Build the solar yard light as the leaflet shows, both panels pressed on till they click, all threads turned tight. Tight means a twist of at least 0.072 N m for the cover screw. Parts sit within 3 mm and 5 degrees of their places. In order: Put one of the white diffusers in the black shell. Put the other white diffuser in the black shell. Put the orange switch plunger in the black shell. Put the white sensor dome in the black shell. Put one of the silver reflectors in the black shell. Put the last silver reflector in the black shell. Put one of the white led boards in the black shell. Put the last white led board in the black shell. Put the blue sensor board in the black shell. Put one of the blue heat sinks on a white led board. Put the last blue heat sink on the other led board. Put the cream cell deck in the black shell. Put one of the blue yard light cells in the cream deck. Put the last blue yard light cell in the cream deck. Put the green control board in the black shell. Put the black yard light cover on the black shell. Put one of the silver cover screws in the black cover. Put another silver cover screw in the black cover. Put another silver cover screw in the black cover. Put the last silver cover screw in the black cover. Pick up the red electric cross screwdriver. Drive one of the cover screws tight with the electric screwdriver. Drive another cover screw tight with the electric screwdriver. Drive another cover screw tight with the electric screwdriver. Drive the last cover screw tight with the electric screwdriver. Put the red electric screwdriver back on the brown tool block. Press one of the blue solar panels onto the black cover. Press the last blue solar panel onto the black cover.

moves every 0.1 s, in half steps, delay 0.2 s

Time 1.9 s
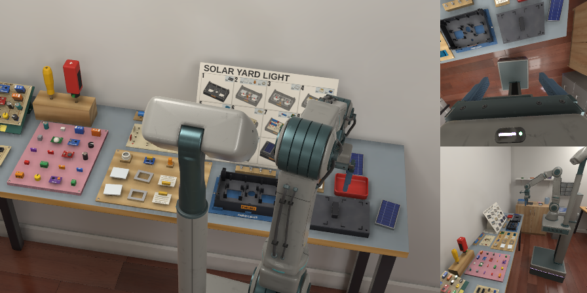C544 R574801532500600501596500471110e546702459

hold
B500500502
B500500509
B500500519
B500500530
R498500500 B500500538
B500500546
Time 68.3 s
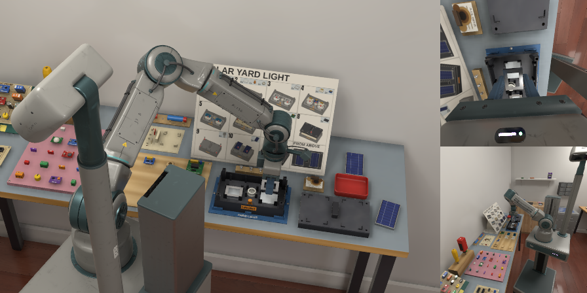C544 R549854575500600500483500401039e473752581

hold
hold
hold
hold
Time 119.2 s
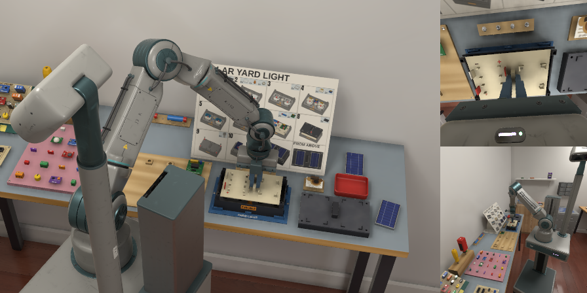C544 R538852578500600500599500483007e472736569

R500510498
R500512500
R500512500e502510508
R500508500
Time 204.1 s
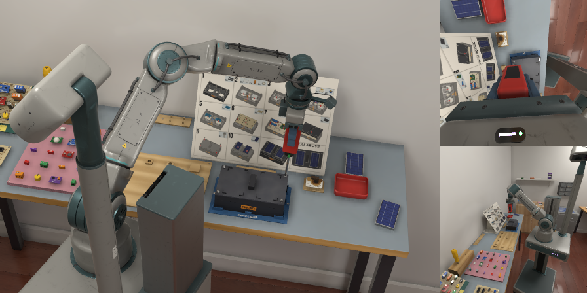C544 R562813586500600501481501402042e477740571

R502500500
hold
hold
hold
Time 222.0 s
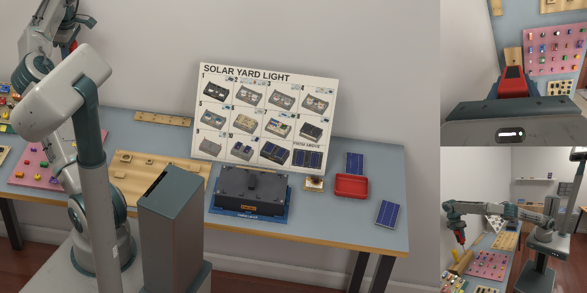C544 R396809666500600500481500402042e394757579

R502508498
R500508500
R500508500
R500508500
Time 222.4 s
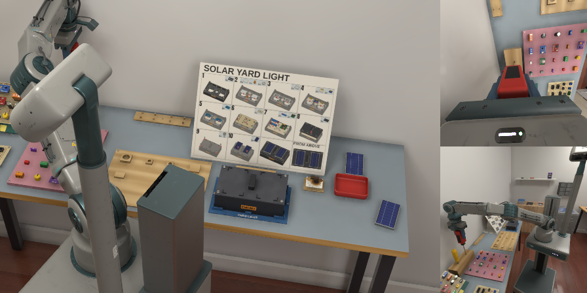C544 R397811666500600500481500402042e394757578

R500508500
R500508498
R500508498
R502508498
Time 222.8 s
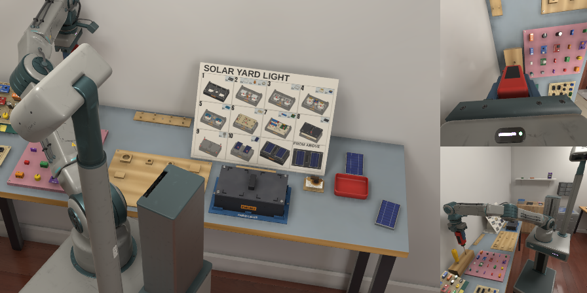C544 R397813666500600500481500402042e393758578

R502510500
R502510500
R502510500
R500498500
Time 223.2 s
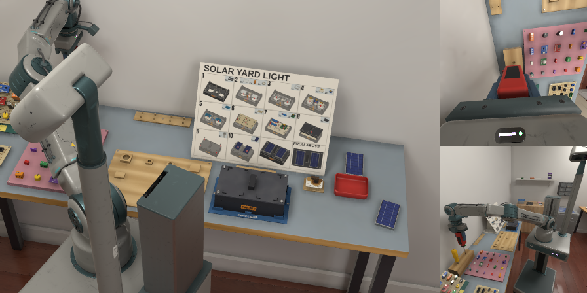C544 R397815666499600500481500402042e393758578

hold
hold
hold
R502496500
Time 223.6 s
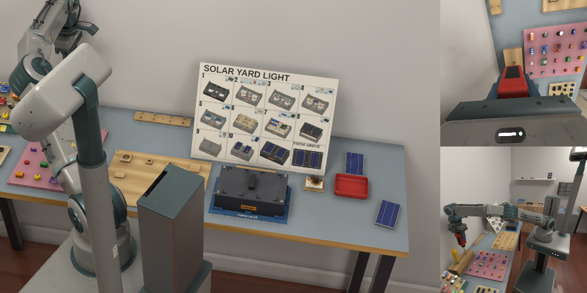C544 R396815666499600500481500402042e393758578

hold
R502498500
R502502498
R502504498
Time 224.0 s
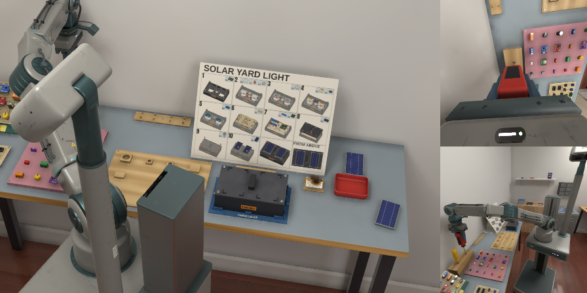C544 R396815666499600500481499402042e393758578

R502506498
R502504498
hold
hold
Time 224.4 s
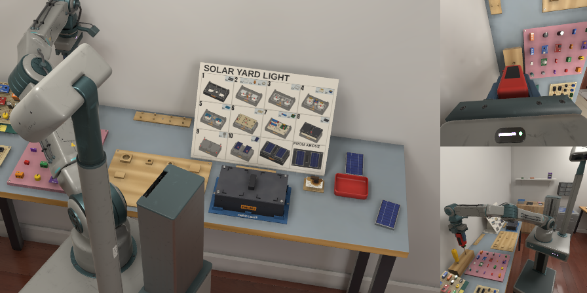C544 R397816666499600500481500402042e393758578

R502508500
R502518500
R502528500
R502530498
R502532498
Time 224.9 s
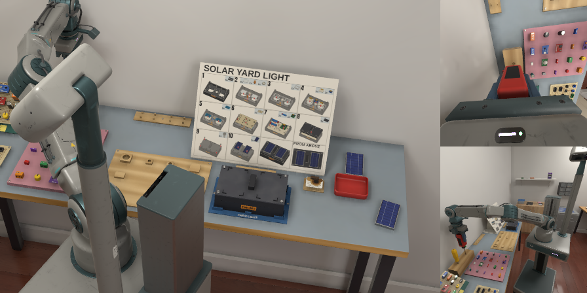C544 R396820666499600500481499402042e392759578

R502528498
R502522500
R502518500500500498520
R504512500
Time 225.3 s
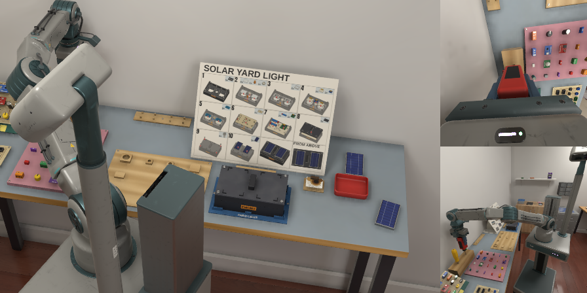C544 R396825666499600500481500402042e391761578

hold
R500500498500500498500
R498496498
R498482500
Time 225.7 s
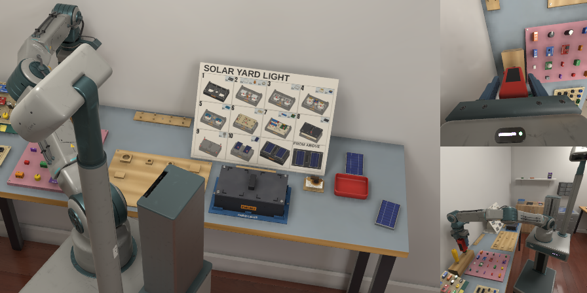C544 R397827666500600500481500402062e390762578

R500464500
R500440500
R500424498
R500424500
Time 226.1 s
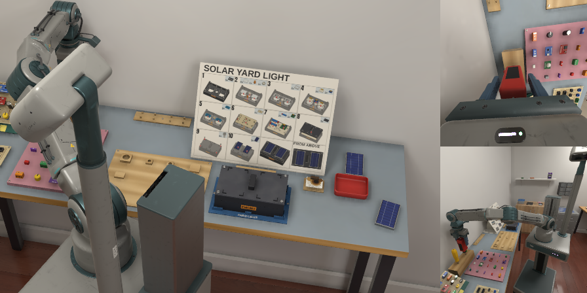C544 R397822666500600500481500402062e392759578

R500436500
R500456500e510494504
R500472500
R500486500
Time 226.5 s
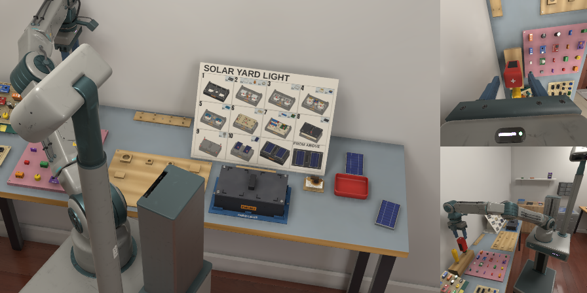C544 R397808666500600500481500402062e395755578

hold
hold
hold
hold
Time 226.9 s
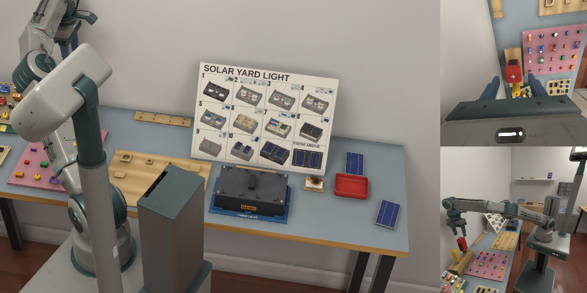C544 R397805666500600500481500402062e396755578

hold
R500502500
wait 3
R502500486
R507500470
R512498444
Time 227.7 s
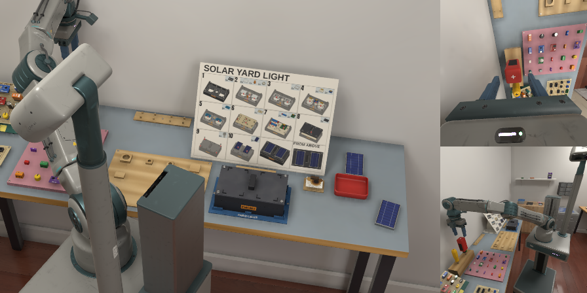C544 R397806666500600500481500402062e395755577

R519498425
R523498413
R523498413
R519500425e474462439
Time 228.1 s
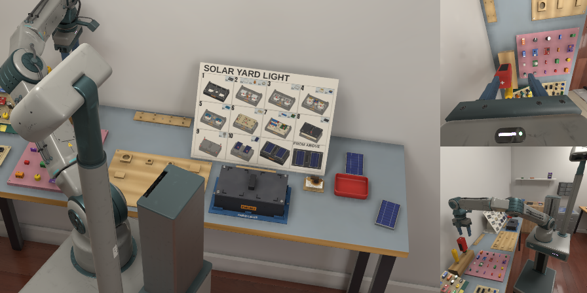C544 R400806651500600500481500402062e387744564

R514500441
R511500460
R507500474
R506500488
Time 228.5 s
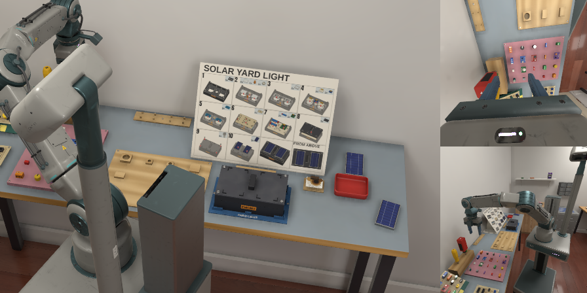C544 R403806639500600500481500402062e383737553

hold
hold
B497500500
B488500500
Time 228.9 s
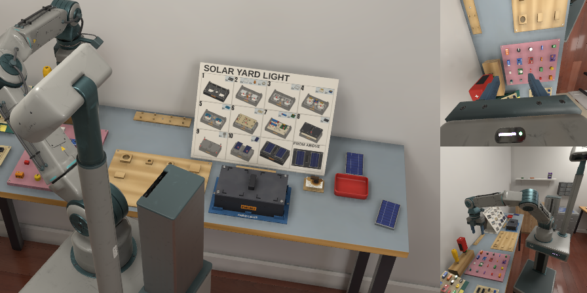C544 R404805637500600500481500402062e383736552

B475500499
B461500497
B450500495
B442501495
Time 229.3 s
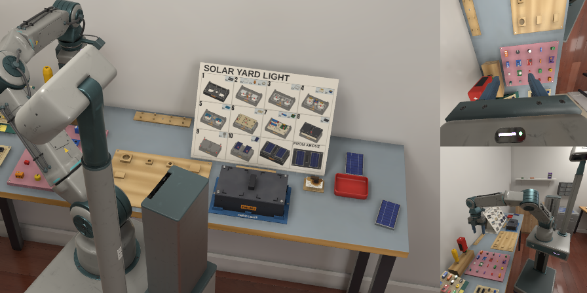C544 R409806634500600500481500402062e391736547

B437501495
B435501496
B436501498
B439501499
